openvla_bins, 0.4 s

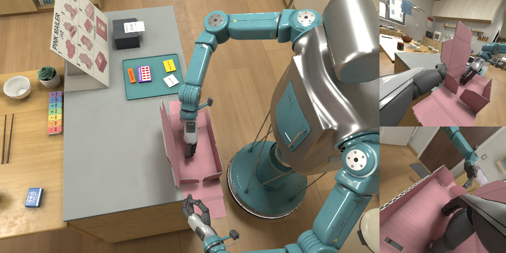R -6 69 1164, -17 46 87, 9 89 -45, 80, tips 15 -1 124, 21 94 126, 4 94 125. L 52 267 1015, 26 -47 84, 94 31 -12, 1, tips 54 -89 71, 21 -105 124, 4 -106 125. Base. Camera 1907, 4 -45 -89

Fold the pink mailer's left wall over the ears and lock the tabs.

128 128 128 128 128 128 204 128 128 128 128 128 128 128 128 128 153 134 136 91 82 157 192 110 197 172 127 128 128 128 128 128 128 128 128
